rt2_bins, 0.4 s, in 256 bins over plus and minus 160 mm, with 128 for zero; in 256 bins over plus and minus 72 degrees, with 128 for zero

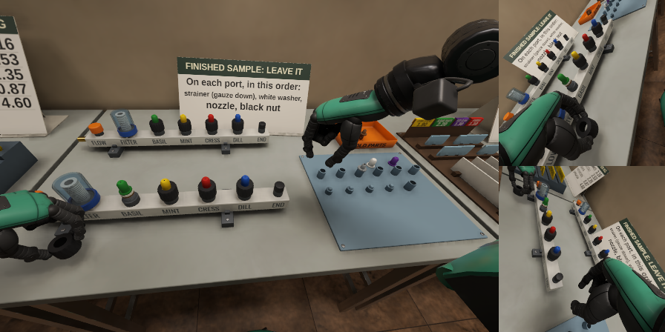R 368 -259 172, 0 0 -100, 82 57 0, 13, tips 15 27 124, 15 66 126, 7 43 74, -10 40 66, -22 39 59. L 393 222 60, 0 -2 -100, -58 81 -2, 29, tips 15 -25 124, 23 -70 125, 6 -69 125, -10 -43 56, -22 -42 51. Base. Head -19 36. Camera 149 -28 408, 67 -26 -69, -32 -95 5

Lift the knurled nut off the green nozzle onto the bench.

0 128 128 128 128 128 128 220 128 128 128 128 128 128 128 128 128 128 128 128 128 128 128 127 130 99 128 128 125 217 127 134 131 129 125 129 128 125 128 128 128 128 128 128 128 128 128 128 128 128
